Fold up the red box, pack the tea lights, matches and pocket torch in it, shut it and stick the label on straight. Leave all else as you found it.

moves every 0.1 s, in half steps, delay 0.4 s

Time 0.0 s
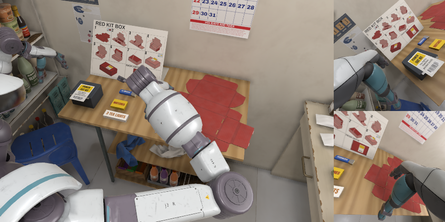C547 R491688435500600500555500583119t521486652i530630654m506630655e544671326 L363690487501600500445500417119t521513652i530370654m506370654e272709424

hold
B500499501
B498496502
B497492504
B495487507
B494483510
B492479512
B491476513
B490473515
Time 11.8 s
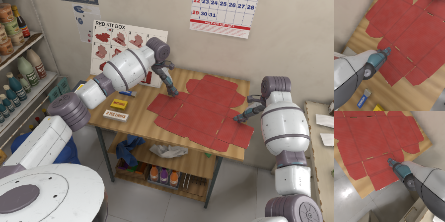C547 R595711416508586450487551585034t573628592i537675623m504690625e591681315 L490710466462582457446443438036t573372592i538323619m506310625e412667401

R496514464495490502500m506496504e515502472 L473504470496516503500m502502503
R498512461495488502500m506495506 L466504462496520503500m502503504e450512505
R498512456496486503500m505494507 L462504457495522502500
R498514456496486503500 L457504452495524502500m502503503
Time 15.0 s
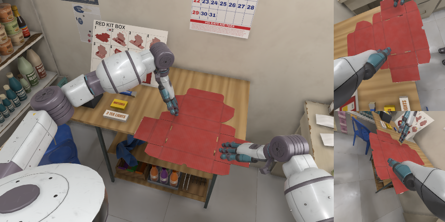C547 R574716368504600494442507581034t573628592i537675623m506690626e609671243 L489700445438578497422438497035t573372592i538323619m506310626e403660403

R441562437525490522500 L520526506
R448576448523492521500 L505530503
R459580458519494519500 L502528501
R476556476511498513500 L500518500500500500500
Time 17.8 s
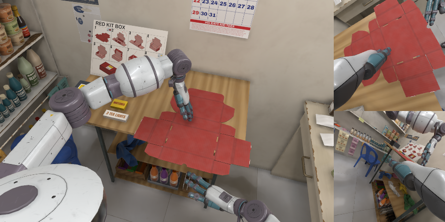C547 R542748361476594524435466568034t573628592i537675623m506690626e608666232 L502709449441580507420440507035t573372592i538323619m507310626e416660400

R506414519 L500518500
R509418525 Lm499502502
R510418532 L500520500
R512422541
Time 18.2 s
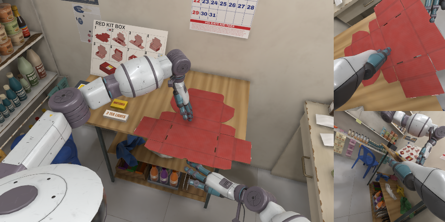C547 R542732364477594524435466568034t573628592i537675623m507689626e608663232 L502709449441581507420441507035t573372592i538323619m507310626e415660401

R515428549
R517434557e506520540
R519438562e505526550
R522440570m498501498e504532561 Lm499501501
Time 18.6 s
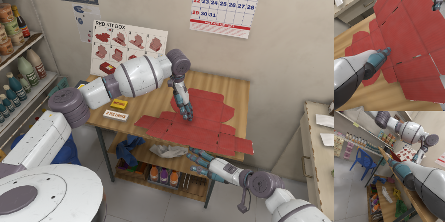C547 R545714371477594524434466568033t573628592i537675623m507689626e609663235 L502709449442581507419441507035t573372592i538323619m506311626e415660401

R522448570e501532566
R517464561m498502497
R514480546m498502498
R504500509m498501499
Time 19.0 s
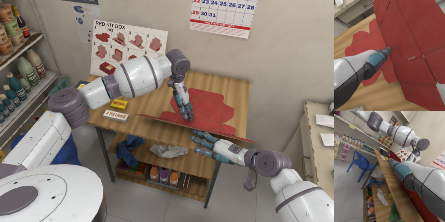C547 R548701383476594524434466567033t573628592i537675623m507688627e609669245 L502709449442581507419441507035t573372592i538323619m507311626e415661401

R495518475m498501498 L500520500
R484540444m498502498
R480560426m499503497 Lm498501501
R481576424m499502498
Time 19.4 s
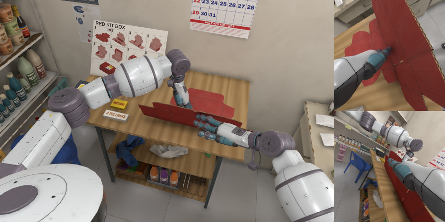C547 R550698390476594524434466568033t573628592i537675623m506689627e609673254 L502709449442581507419441507035t573372592i538323619m507311626e415660401

R483580430 L500520500
R485558433498504499500 Lm498501502
R489526431498510499500m500500501
R494482422496514498500m501500501
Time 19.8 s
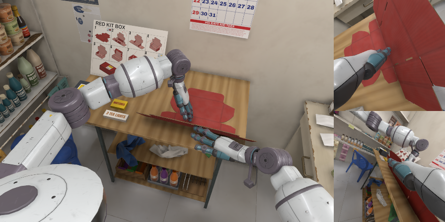C547 R545711374477594525435466568034t573628592i537675623m505691624e609666239 L502709449441581507420441507035t573372592i538323619m506310625e415661401

R496456421495514497500m501499501e474410416 Lm498500500
R499462450496510500500m501500500e479442441 Lm498501501
R501488485497504501500m501499500
Lm499501501
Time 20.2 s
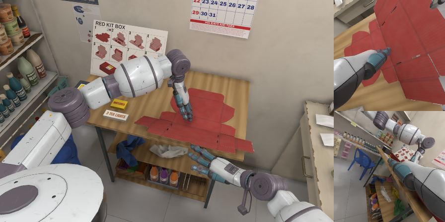C547 R543714361480595525439467572034t573628592i537675623m505691625e607652225 L502709449442581507419441507035t573372592i538323619m507311626e415661401

L503522504m499500500
hold
Lm498500499
R502502505 L500520500m498499499
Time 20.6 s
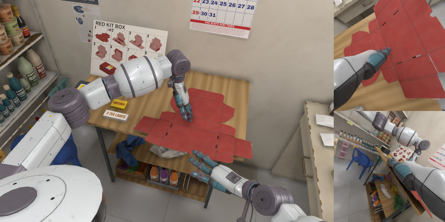C547 R543709354482595525442469575034t573628592i537675623m506689626e604644217 L502709449441581507420441507035t573372592i538323619m506310626e415661401

R502502505 Lm498500500
hold
Lm498499499
Lm498500499
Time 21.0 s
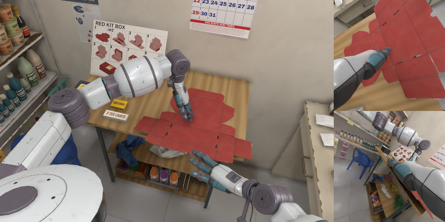C547 R543709354481595524442469575034t573628592i537675623m507689625e604645218 L502709449442581507419441507035t573372592i538323619m506310626e415661401

R503502504 Lm498499498
R503482511498506499500 L503510499
R507448524495518497500 L504492500498502517500m498501500
R511424535491526495500 L505474498m499501501
R509418543491530495500 L506460497m500502502
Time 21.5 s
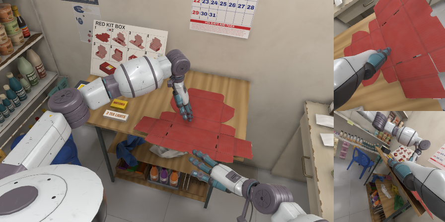C547 R543709354481595524442469575034t573628592i537675623m507689625e604645218 L502709449441581507420441507036t573372592i538323619m506310625e415661401

R506430553491530495500 L491448491500500504500m501500501
R503448567491530495500 L466442482499498497500e456472511
R501468580490528497500 L439448479498494492500m501500500e409480518
R500482590492526498500e512610635 L416462476498492487500
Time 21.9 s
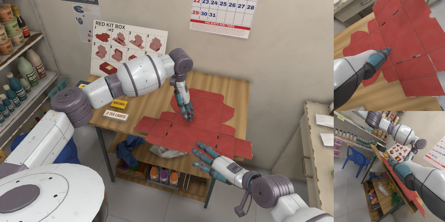C547 R545696360488597522454475585034t573628592i537675623m507689625e605647221 L503704448437577507423437508035t573372592i538323619m505311625e419658400

R498494594492526498500 L400484474498490487500
R496496593493524496500 L393500475498488490500
R496500593493524496500 L393514475498488490500
R497500596493524496500 L393518475498488490500
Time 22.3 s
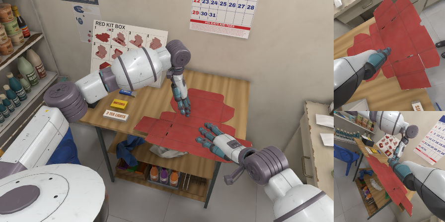C547 R546688373492598517470481594034t573628592i537675623m507689625e609668244 L495694445440580505421439507035t573372592i538323619m506311626e403654403

R496500597493522496500 L395520476498488490500
R496500597493522496500 L396524474497490489500e374524477
R498500598490524497500 L410540473498492492500e390526473
R497500600490524497500 L435566473498494495500
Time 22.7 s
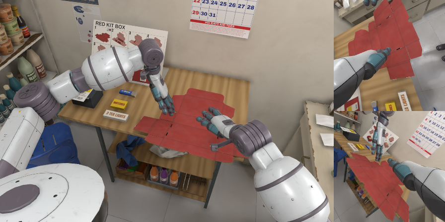C547 R546687395496599512490487599034t573628592i537675623m507689625e607682272 L471695439447585501415447500035t573372592i538323619m506311626e376660403

R498502603493522496500e455496610 L464576479
R499504604493522496500e456488601 L486564488
R500502602493522496500 L497546494m500500501
R499500601493522496500 L499538497m500500501
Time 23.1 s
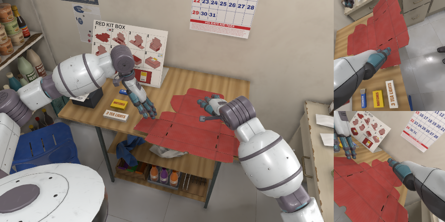C547 R546686412497600507506493600034t573628592i537675623m507689625e599686298 L454702434452588498412452496035t573372592i538323619m506311626e353667398

R496500580496516495500 L499528502m500500501
R495504543499508497500
Lm499499498
Lm498500500
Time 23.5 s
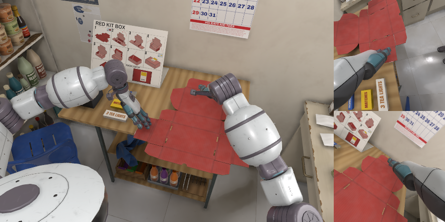C547 R546685436499600500524500597034t573628592i537675623m507689625e588683319 L451714431454589498411454495035t573372592i538322619m506310626e349672396

L503516499m498499499
Lm499502501
Lm499504503
hold
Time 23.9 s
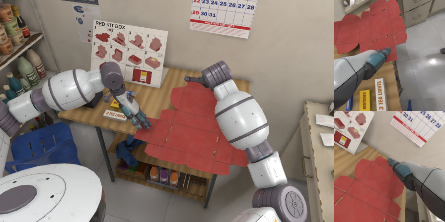C547 R546685441500600500528500596034t573628592i537675623m507689625e585682323 L451715431457590498410457495037t573372592i538322619m507308623e347674395

R501504503 Lm500503503
L500512500m500503504
Lm500504505
hold
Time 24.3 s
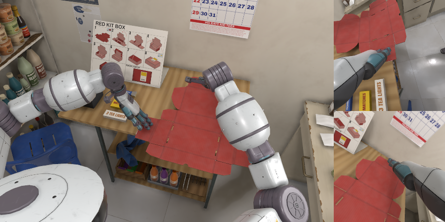C547 R546686441500600500528500596034t573628592i537675623m507689625e585682323 L451715431457590498410457495037t573372592i538322619m506307621e348674395

Ri501502498 Lm500505506
Rt501499500i500491507m500496505 Lm500505507
Rt500499502i498464517m500475518 Lm500506508
Rt506496503i496439512m500443521
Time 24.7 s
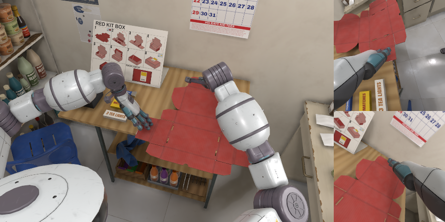C547 R546686441500600500528500596034t573628592i537675623m507689625e585682323 L451715431457590498410457495037t573372592i538322619m506307621e348674395

Rt508493504i497444499m500431507 Lm500507509
Rt506495503i498465490m500447493
Rt503496503 Lm500509510
Rt504496502m500491496
Ri500499499 Lm500509510
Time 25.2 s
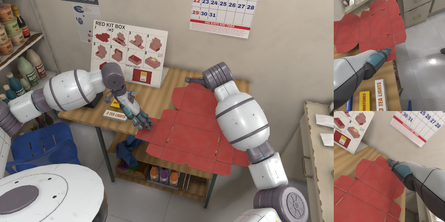C547 R546686441500600500528500596000t577624595i534615637m507632647e585682323 L451715431457590498410457495037t573372592i538322619m506308623e348674395

R499502511 Lm500509510
R493506548 Lm500509510
R486510590 Lm500509510
R480514614e438480578 Lm501509510
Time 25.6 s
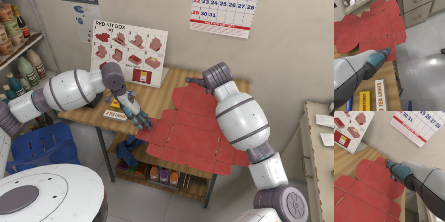C547 R546686441500600500528500596000t582619598i533601630m507606638e585682323 L452715431457590498410457495036t573372592i538322619m506309624e348674395

R478512618501502498500e434474578 Lm501510511
R479510616e428474577
R481512617e421474576
R484514616
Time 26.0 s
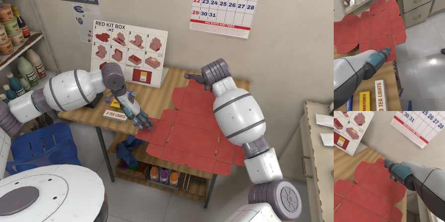C547 R544687453499600499528501596000t583618598i533601630m507605638e577680334 L452715431457590498410457495036t573372592i538322619m506309624e348674395

R484520611
R489538598
R495560581
R504580561
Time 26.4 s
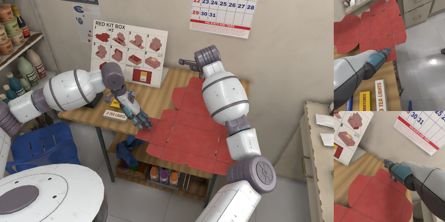C547 R540689477499600499529502596000t583618598i533601630m507605638e560674351 L452715431458591498410458495036t573372592i538322619m506309625e347674395

R506584540
R499572502 Lm501511511
R492556468e546552465
R488538446e563552454
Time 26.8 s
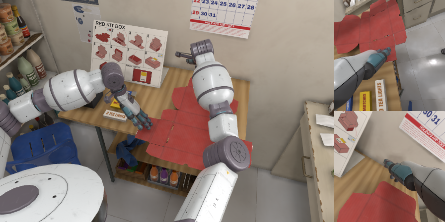C547 R538700496499600499529502596000t583618598i533601630m507605638e544672361 L452715431458591498410458495036t573372592i538322619m506309625e347674395

R483520439e559540457 Lm500511511
R482474448 Lm500511511
R486426459
R486398459
